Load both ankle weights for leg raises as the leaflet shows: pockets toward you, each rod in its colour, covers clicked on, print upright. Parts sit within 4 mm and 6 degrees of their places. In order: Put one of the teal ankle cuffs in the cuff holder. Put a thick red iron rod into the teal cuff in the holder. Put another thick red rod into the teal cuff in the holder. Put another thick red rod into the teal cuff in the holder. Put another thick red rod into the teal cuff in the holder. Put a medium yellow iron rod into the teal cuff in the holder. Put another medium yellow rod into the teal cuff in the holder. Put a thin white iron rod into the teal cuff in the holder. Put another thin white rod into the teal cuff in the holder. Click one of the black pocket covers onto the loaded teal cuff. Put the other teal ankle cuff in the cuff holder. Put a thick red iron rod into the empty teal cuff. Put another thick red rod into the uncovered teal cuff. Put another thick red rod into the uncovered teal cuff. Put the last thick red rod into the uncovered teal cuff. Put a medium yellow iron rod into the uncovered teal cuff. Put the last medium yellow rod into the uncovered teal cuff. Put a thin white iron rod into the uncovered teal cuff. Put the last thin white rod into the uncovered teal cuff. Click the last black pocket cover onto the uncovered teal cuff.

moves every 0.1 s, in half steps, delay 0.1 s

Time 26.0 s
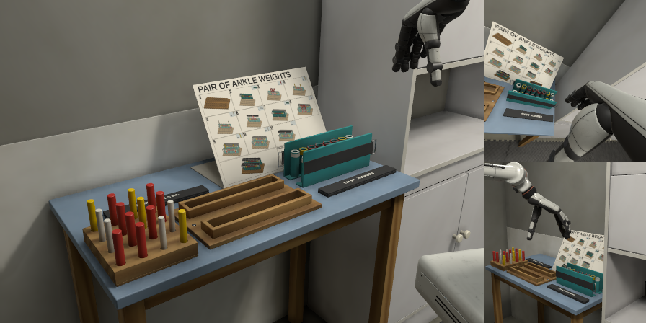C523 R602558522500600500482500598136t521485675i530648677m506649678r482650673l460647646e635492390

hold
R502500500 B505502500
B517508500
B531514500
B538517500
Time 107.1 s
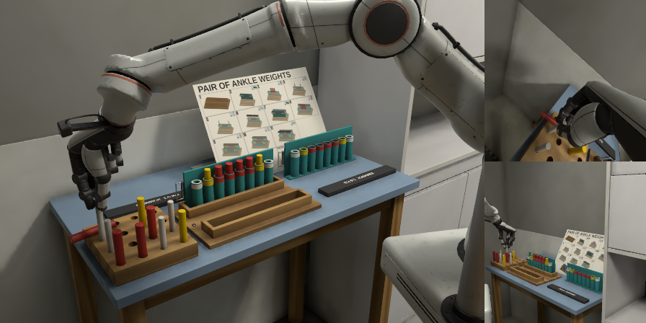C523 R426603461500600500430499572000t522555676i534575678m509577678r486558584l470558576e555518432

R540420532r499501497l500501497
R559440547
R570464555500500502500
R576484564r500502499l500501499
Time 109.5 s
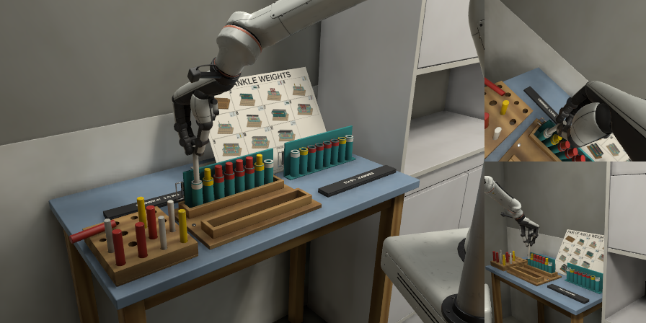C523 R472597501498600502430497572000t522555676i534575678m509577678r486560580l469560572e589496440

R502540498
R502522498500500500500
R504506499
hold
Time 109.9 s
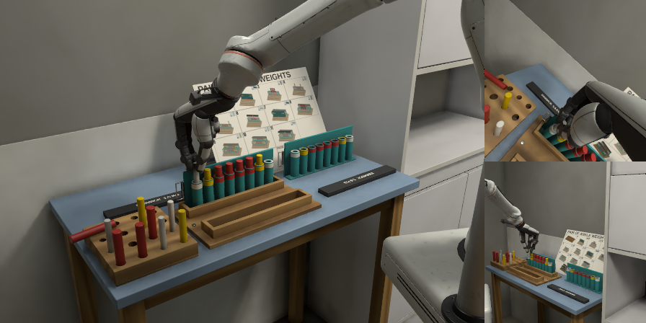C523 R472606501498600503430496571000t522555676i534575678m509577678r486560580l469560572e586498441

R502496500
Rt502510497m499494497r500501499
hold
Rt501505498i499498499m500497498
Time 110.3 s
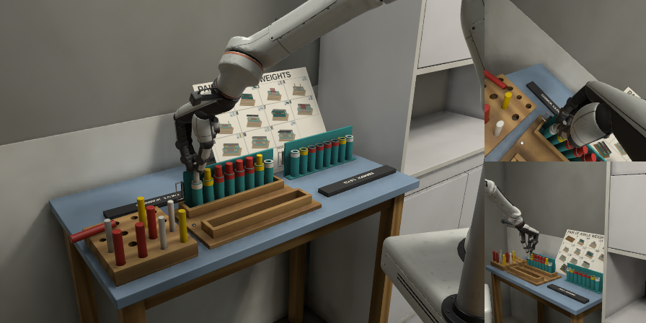C523 R472606501498600503430496571000t522555676i534575678m509577678r486560579l469560572e586498441

R502496500t499500500i500499500m501500500r500499500
R502494500t500499500i500501500m501502500
Rt500498500i500502500m500502500
R500492490t500498500i500503500m500502500
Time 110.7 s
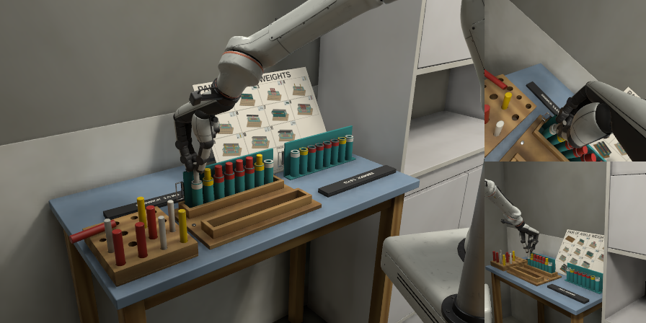C523 R472605501498600503430496572003t522553676i535576678m509579678r486560579l469560572e586498441

R494486475500498500500t500497500i500503500m500503500
R484484452498496498500t500494500i500508500m500506500r500498503l501498505
R476490427498494498500t500496500i499507500r500498509l500499505
R471498410498492498500r500498507l501497508
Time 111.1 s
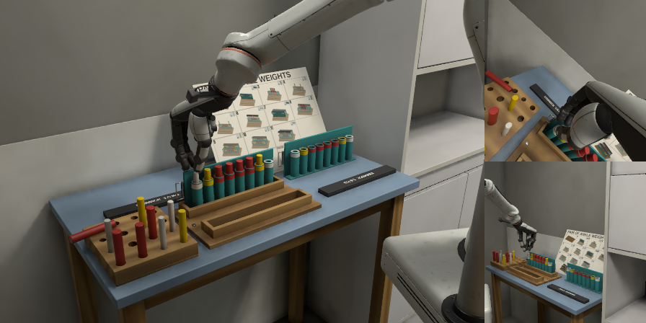C523 R470603493498600502429497570013t522549676i534583678m509584678r486559581l469558575e586497438

R470502404498492498500l500499505
R471512412498492498500r500500503l500499502
R476530429498494498500r500500503l500500502
R484540454496496499500l501500502
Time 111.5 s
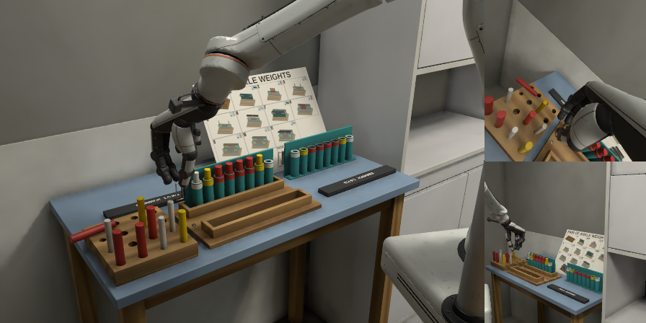C523 R463605474499600502425498566017t522547676i534586678m509586678r486557588l469557580e583498434

R494542479r500500503
R502530498r500500503l501500502
Rr500500503l500499502
hold
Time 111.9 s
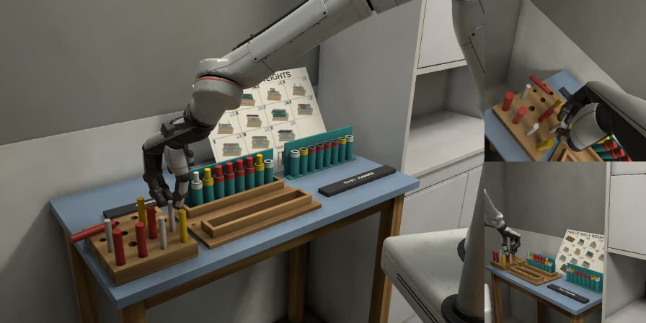C523 R462613469500600500424500565017t522547676i534586678m509586678r486557592l470557583e580500434

R502498500l501499501
hold
R502500500t500504501i500494500m500495500
R502502500
R502504500t500505500i500493500m500494500
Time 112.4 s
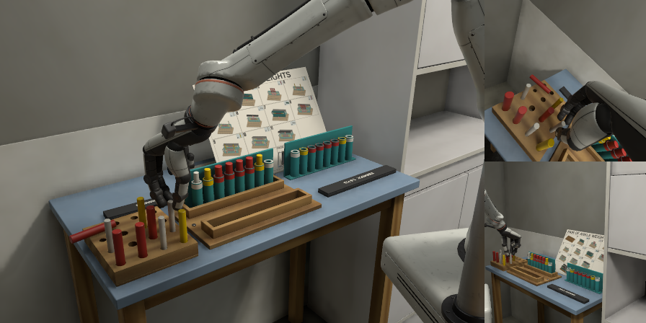C523 R462613469500600500424500565011t522550677i534581679m509582678r486557593l470556584e580500434

R502504500t500506500i500493500m500494500
R502502500t500506500i500493500m500494500
Rt500501499i500497499m500499499
Rt500505497i499497498m499498498r500500499l500500499
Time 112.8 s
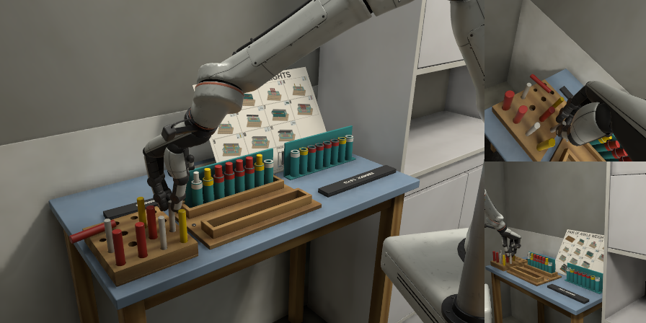C523 R461614469500600500424500565003t522553678i534576679m509578679r486557593l470556584e579500434

Rt501510496i499496498m499497498r500500496l500500496
Rt501513496i498495498m499495498l501500496
Rt501511497r500500496l501501496
Ri498494498m500495498r499500496l501501496
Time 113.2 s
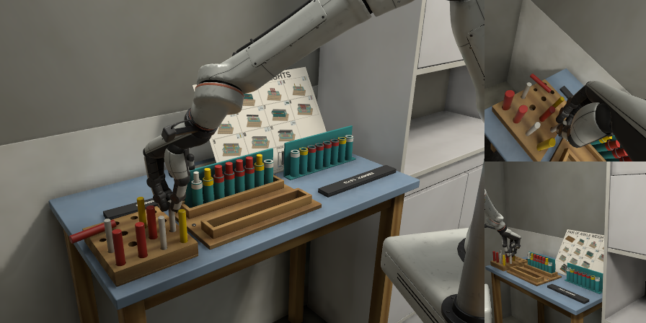C523 R462614469500600500424500565000t522555676i534576678m508578678r486557589l470556580e579500434

Rr499500496
R502486500r500501496l500501497
R502466500r500501496l500501497
R504440501
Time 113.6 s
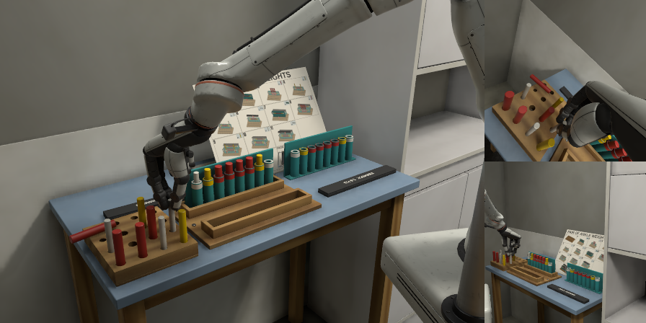C523 R462613469500600500424500565000t521555676i533576678m509578678r486557585l470557577e580500434

R507418503r499501496l500501497
R512402512
R522402525
R537416540500500500500r500502499l500501499
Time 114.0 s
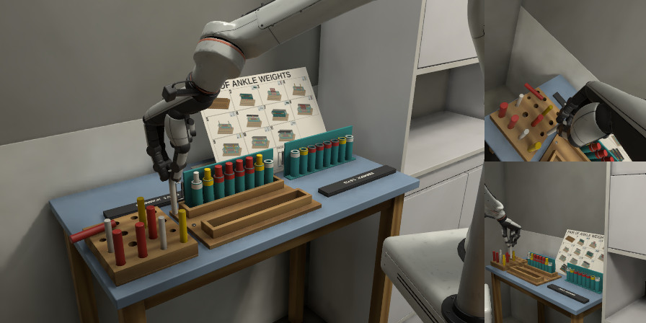C523 R463595471499600500424499565000t522555676i533576678m509578678r486558581l469559573e587496433

R552434556
R564456566
R569478574502500500500r500502499
R571494575
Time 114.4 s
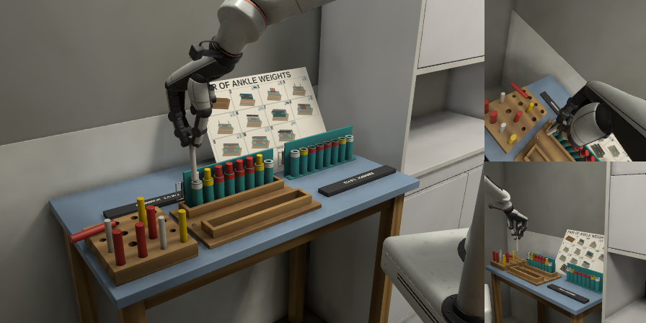C523 R475582484499600500424499565000t521555676i533576678m509578678r486560580l469559573e598493433

R572498577
R572498577
R574498577
R571498575502500502500
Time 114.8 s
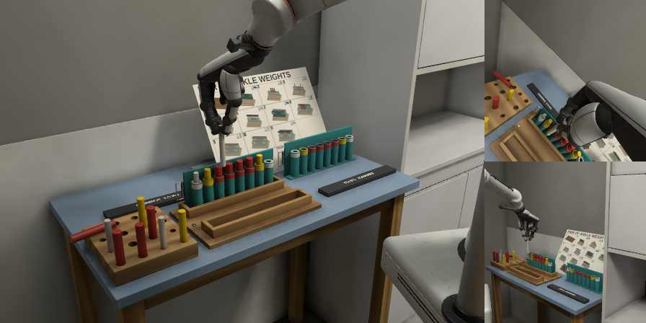C523 R490582501499600501424498565000t521555676i533576678m509578678r486561579l469560572e605491433

R572496577
R571500575
R571502575
R569508572502502500500
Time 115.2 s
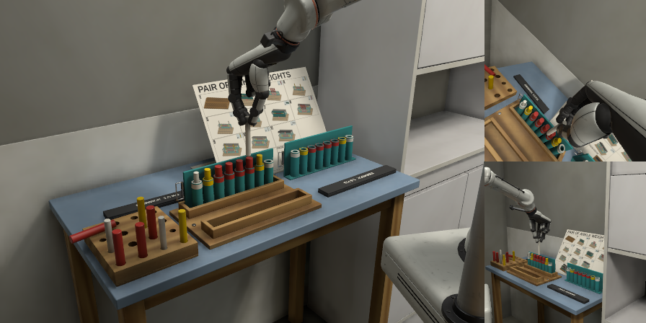C523 R507583520497600501424497565000t521555676i533576678m509578678r486561579l469560572e610491434

R564514566
R551524550
R529532526
R512528508
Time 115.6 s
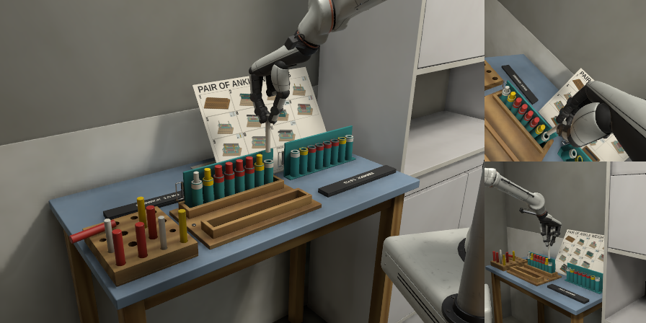C523 R517588531497600501424497565000t521555676i533576678m509578678r486561579l469560572e610491438

hold
R502500498
hold
hold
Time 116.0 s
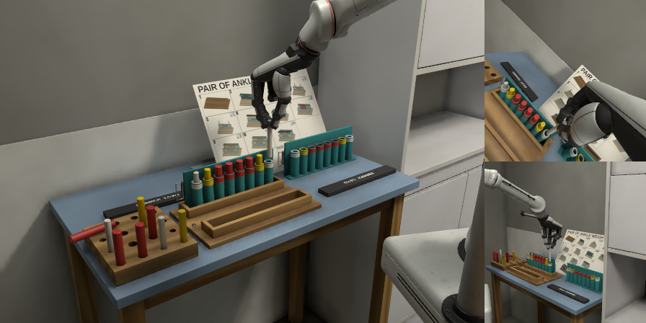C523 R517590532498600502424497565000t521555676i533576678m509578678r486561579l469560572e609491438

hold
R500502498
R498506498
R500510498
R502512500
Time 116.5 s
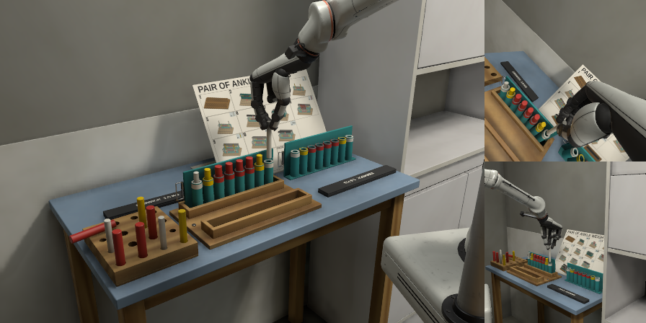C523 R517591532498600502424497565000t521555676i533576678m509578678r486561579l469560572e609491439

R504516499
R504524499
R504536499500500502500
R504546499501500504500
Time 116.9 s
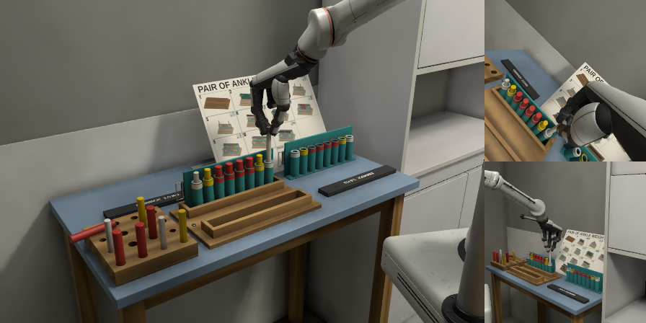C523 R517596532498600502424497565000t522555676i533576678m509578678r486561579l469560572e607492440

R506548499
R504538499
R502520498
hold
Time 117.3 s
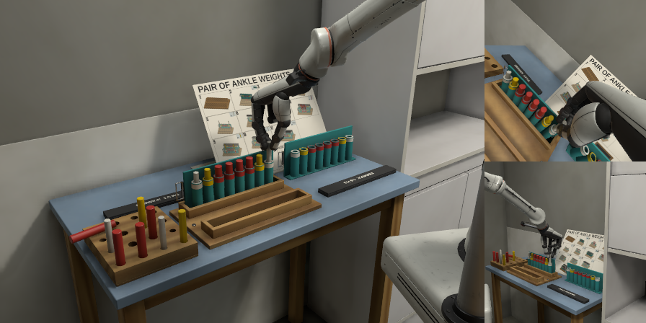C523 R517605532496600502424496565000t522555676i533576678m509578678r486561579l469560572e606493443

hold
hold
Rt500505499i499497499m500497499
R502496500t500501500i500499500m500499500
R502494500t500499500i500501500m500501500
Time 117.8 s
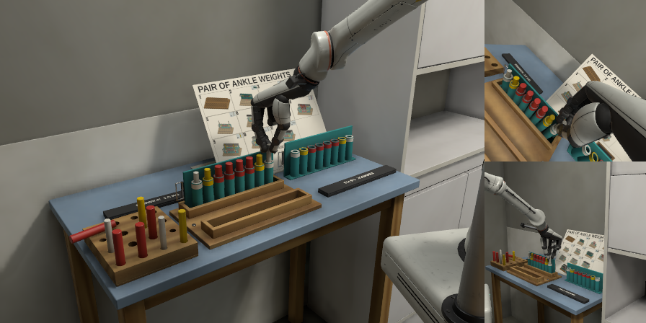C523 R517606532496600502424496565001t521554676i534576678m509578678r486561579l469560572e605493443

R502490500t500498500i500502500m500502500
R500476498i500503500m500503500
R491464497t500498500i500503500m500503500
R460472490500504500500t500492500i500511500m500508500r500497504l501497503
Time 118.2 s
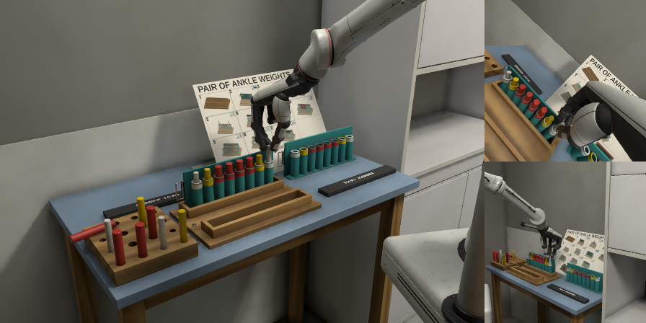C523 R517604532496600502424496565005t521552677i534578679m509580678r486561579l469560572e606492442

R426492484500510498500t500486500i500515500m500513500r500496505l500498504
R408502481500512498500t500483500i500518500m500516500r500497509l501497508
R406502481500512500500t500482500i500517500m500517500r500499506l500500505
R405500479500512500500t500484500i500515500m500515500l501500503
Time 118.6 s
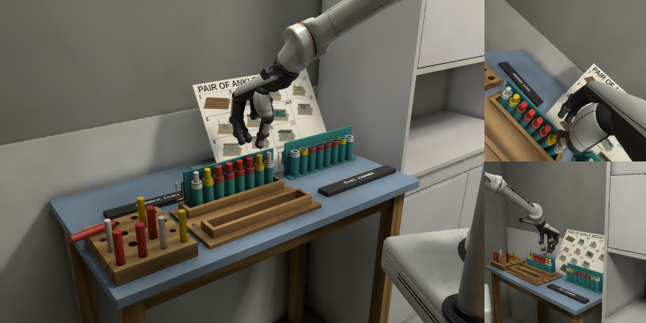C523 R503601529498600502428497570033t521539677i534593679m509593678r486557585l469557577e600494444

R401500478500512500500t500491500r500500503l501500502
R397500479500512500500r500500503l501500502
R397502479500512500500r500500503l500500502
R397502479500512502500r500500503l500500502
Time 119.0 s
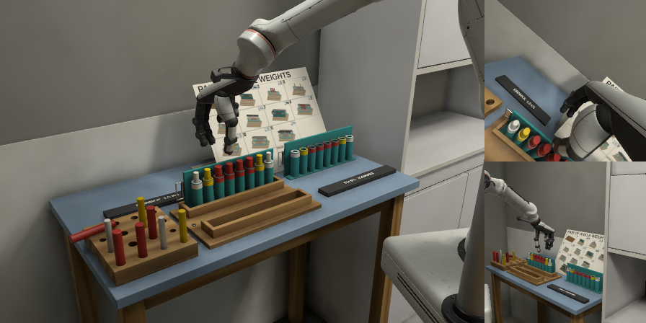C523 R481601524499600501435499576062t521525677i534608679m509608678r486557591l470556581e587499448

R397506481500512502500
R401518480500512500500l501499502
R412534480500512500500
R429556486500508502500
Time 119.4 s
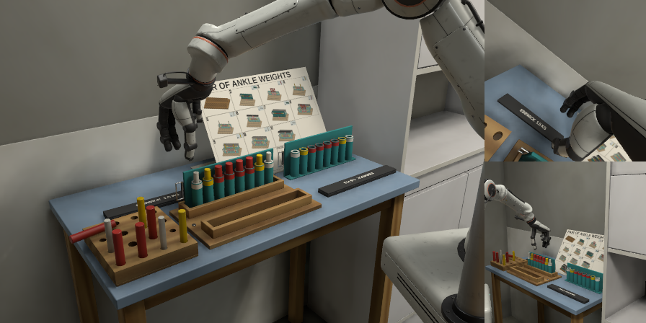C523 R458604520500600500443500582062t521525677i534608679m509608678r486557593l470556584e570510451

R445572489500506502500
R471582495
R487582496
R500568498501500504500
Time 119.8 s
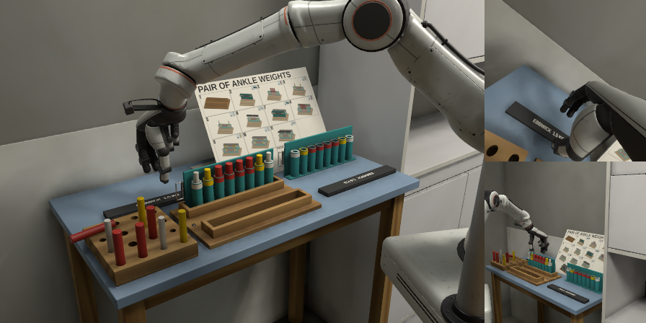C523 R445621517501600500447501585062t521525677i534608679m509608678r486557594l470555584e556523454

R504548499
R504522499
R504506499
hold
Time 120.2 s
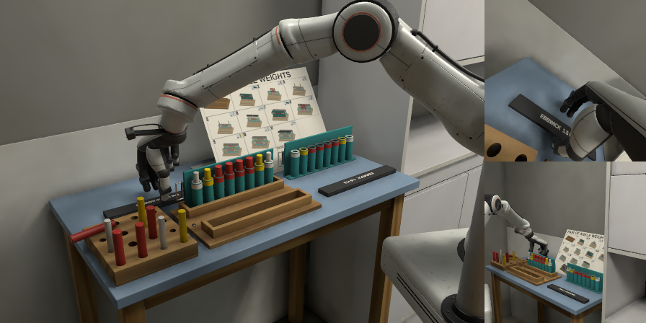C523 R444630517500600500447500585062t521525677i534608679m509608678r486557594l470555584e554525454

hold
R502508500t500503500i500495500m500497500
R502518502t500505500i500493500m500494500
R502520502t500505500i500493500
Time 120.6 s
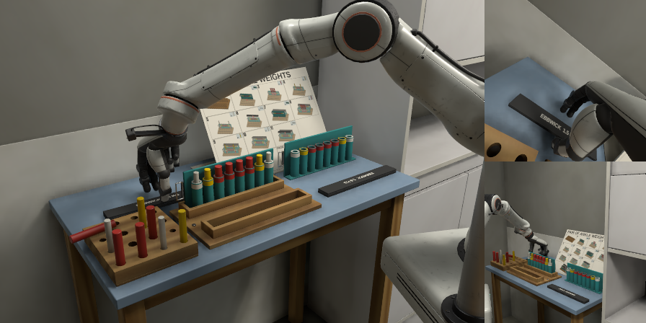C523 R445631517500600500447500585061t521525677i534607679m509608678r486557594l470555584e554526454

R504514499t500505500i500493500m500494500
R504510497t500504500i500493500m500494500
R502506498t500504500i500493500m500494500
Rt500504500i500493500m500494500
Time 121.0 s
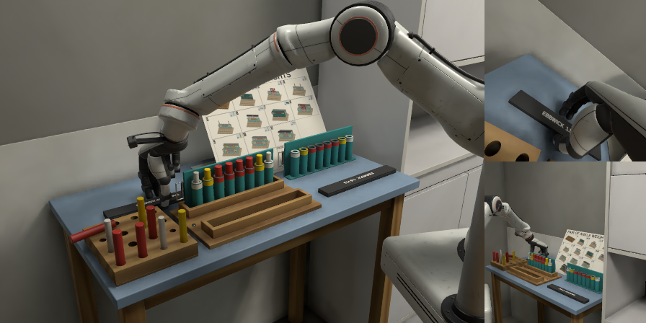C523 R445635518500600500447500585044t521532677i534596679m509598678r486557594l470555584e553527455

Rt500505500i500493500m500494500
Rt500505500i500492499m500494500
Rt500501500i500497499m500494500
Rt500503499i499496499m500499499
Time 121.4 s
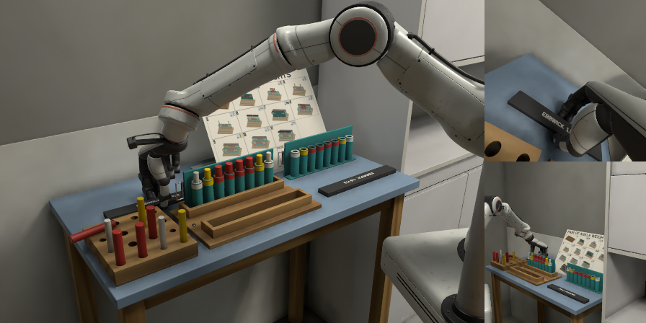C523 R445635518500600500447500585036t521534677i534591679m509592679r486557594l470555584e553527455

Rt501508499i499495499m500498499r500500499l500500499
Rt501513497i499493498m500497498r500500496l500500496
R502496500t501515497i499492498m500495498l501500496
R502478500r500500496l501501496
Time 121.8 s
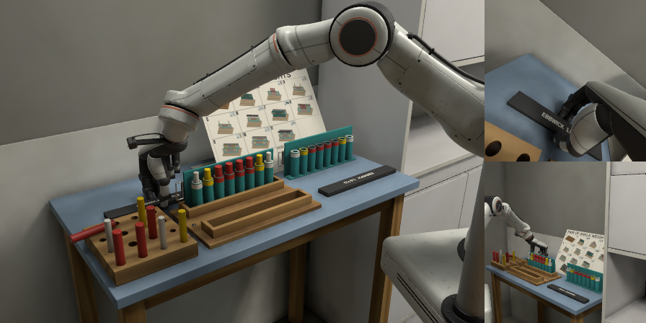C523 R445635518500600500447500585034t521535677i534590679m509591678r486557590l470556581e553527455

R504454499r500500496l501501496
R508424499t502513497r500500496
R514408498r500501496l500501497
R526400498502500502500r499501496l500501497
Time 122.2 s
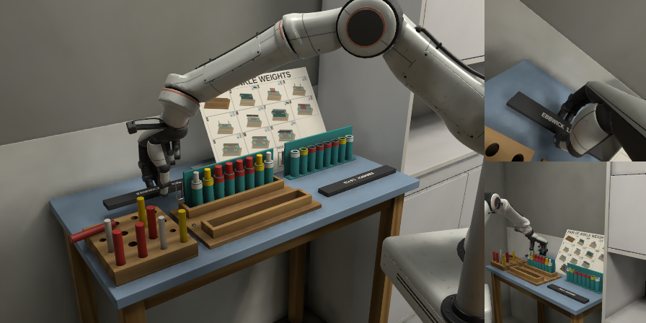C523 R445624518499600500447499585034t521535677i534590679m509591678r486557586l470557577e556523454

R542404499505500503500
R564414497505500503500i499491498r499501496l500501497
R581434497505498505500
R595460496505498507500
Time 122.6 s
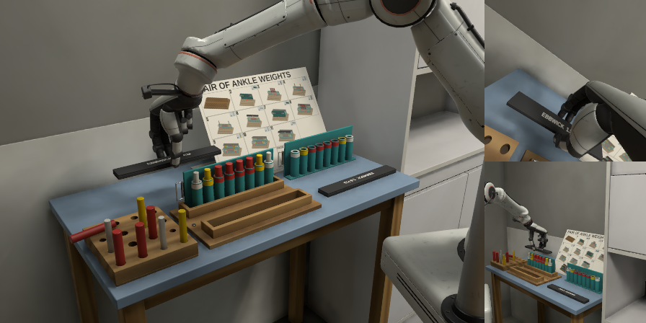C523 R456605517496600504447495585034t521535677i534590679m509591678r486558582l469558574e567511450

R605478497507498507500r500502498l500501499
R607490496507498507500
R607496496507498507500
R601498495505498505500
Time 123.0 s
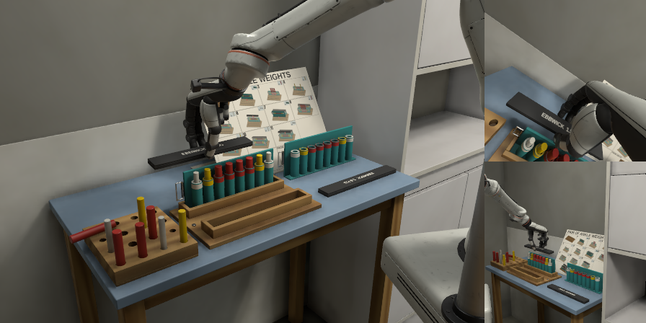C523 R481601518488599510446485583034t521535677i534590679m509591678r486560580l469559572e591496441

R591500497505498505500
R565506499
R536514498502500500500
R514512500
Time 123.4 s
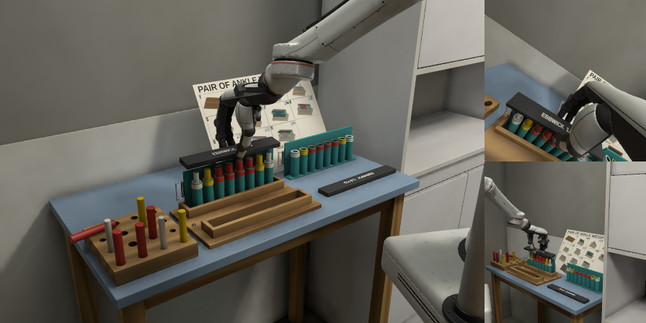C523 R495602518485598513446480582034t521535677i534590679m509591678r486560580l469559572e601492437

hold
hold
hold
hold
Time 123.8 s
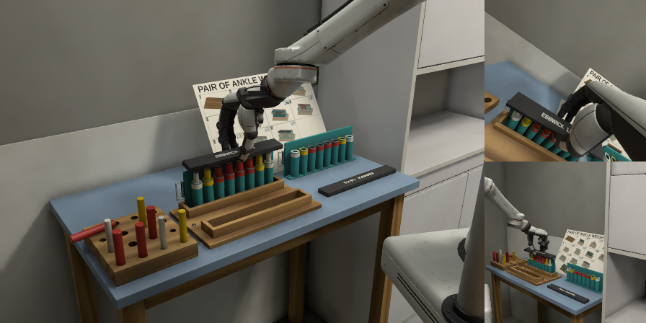C523 R495603518485598513446481582034t521535677i534590679m509591678r486560580l469559572e601493437

hold
R502498498
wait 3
R501504506501504508500
R502510510500504512500
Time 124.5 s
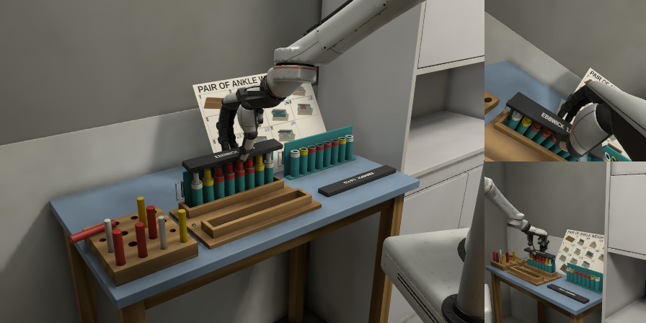C523 R495603518485598514446480582034t521535677i534590679m509591678r486560580l469559572e601493437

R503512506499502508500
R504506499
R504504497500498502500
R502502500
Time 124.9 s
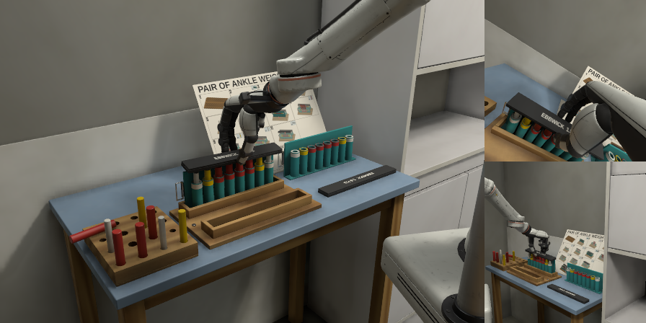C523 R495605519480597514449478583034t521535677i534590679m509591678r486560580l469559572e601493438

R503502504495498497500
R501500504491498493500
R497498505488500492500
R497498505488500492500
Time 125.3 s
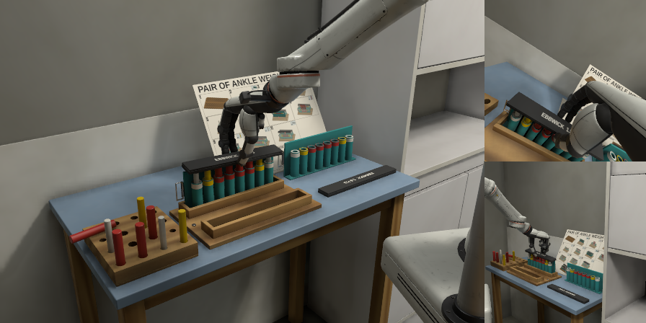C523 R495606519483598509447483583034t521535677i534590679m509591678r486560580l469559572e599493440

R496498503488500492500
R496500503488500492500
R494500501490498491500
R496502499495498493500
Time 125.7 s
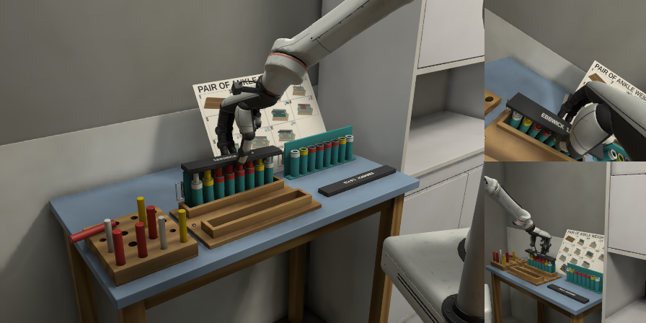C523 R494606519489599501447493584034t521535677i534589679m509591678r486560580l469559572e597494442

R498504498501500494500t503513498r500501499
R500504498
R502504498504500497500
hold
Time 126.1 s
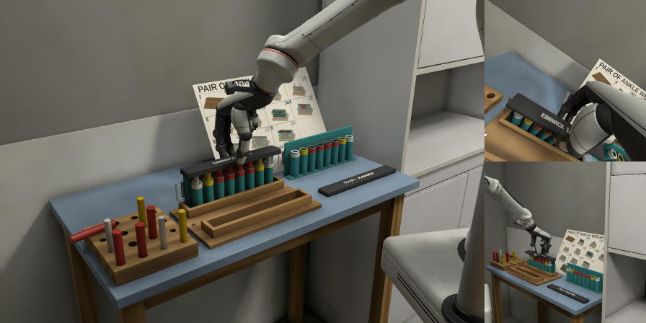C523 R493607519494600500446497584034t521535677i534589679m509591678r486561579l469559572e595495443

hold
R502502500
R502504500t503524494i497487495m500491497r499500502l501499501
R502508498t505538488i496480493m499485494l501499502
R504512497t506545484i496476491m499482492r500500501l501500501
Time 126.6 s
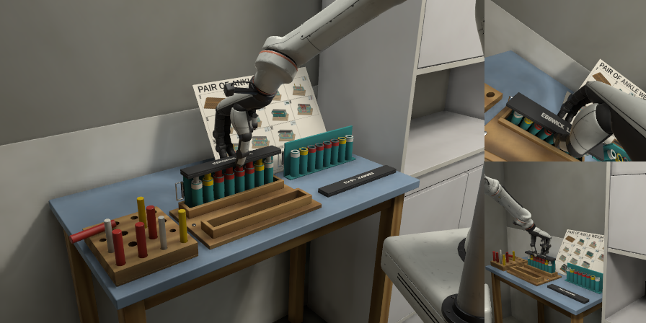C523 R493608519494600501446496584033t521535677i534589679m509590678r486560580l469559573e594495443

R504518499m499481492r500501499
R504524499l500501499
R504528499t505544485
R502532500t505544484m499481492l500500499
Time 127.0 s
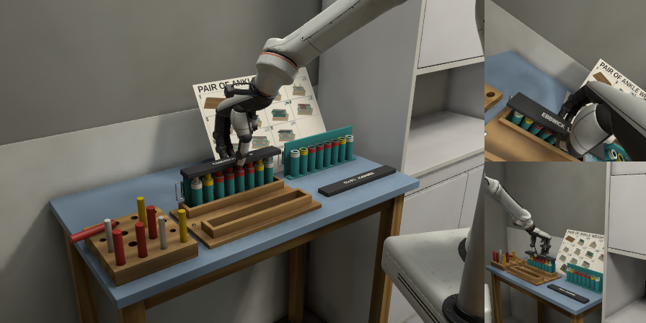C523 R493608519494600501446496584032t521536676i534589678m509590677r486561580l469559573e594495443

R504532499
R504532499
hold
hold
R504518499
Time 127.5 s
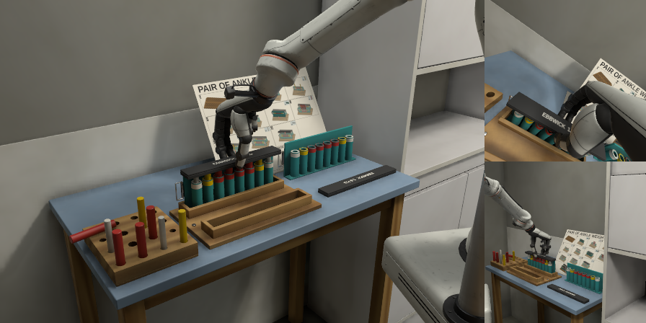C523 R493609519494600501446496584032t521536676i534588678m509589676r486561580l469559572e594495443

R504506499
R504500499
R504494499
R504494499
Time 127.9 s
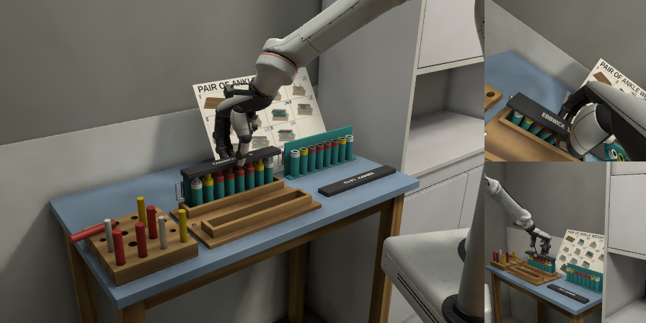C523 R493608519494600501446496584032t521536676i534589678m509590677r486561580l469559572e594495443

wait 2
R502494500t502523494i498488496m499490496
R502492500t499500500i500499500m500499500
Rt500499500i500501500m500501500
R504488499t500499500i500502500m500502500
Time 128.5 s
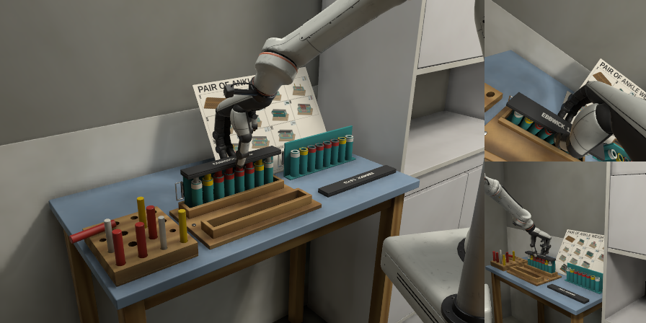C523 R493608519494600501446496584034t521535677i534589679m509590677r486561580l469559572e594495443

R504472497t500499499i500502499m500502499
R507460503t500498500i500502500m500502500
R528470522t500497500i500509500m500506500r500497504l501498503
R552490544500500498500t501500500i500508500m500506501r500496505l501497505
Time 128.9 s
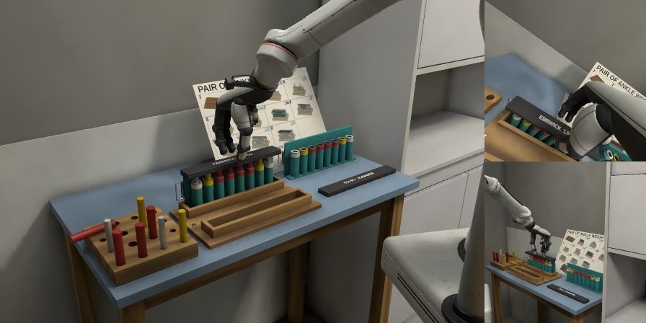C523 R494602520494600501446496584040t521532676i534593678m509593677r486561580l469559572e598494441

R566500556r500498509l501497508
R569502560500498498500t500502500i500501500r500499507
R573502563r500500506
R575504562500500498500t500501500l501500502
